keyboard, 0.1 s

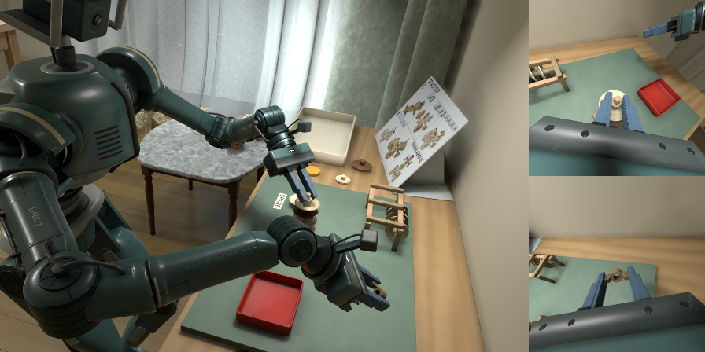R 229 515 496, 78 61 14, 11 9 -99, 37. L 136 512 778, 45 57 -69, -83 0 -56, 18. Base. Camera 1527, 4 51 86, 100 -7 0

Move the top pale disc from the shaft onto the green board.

R> x10 L> r7 x17
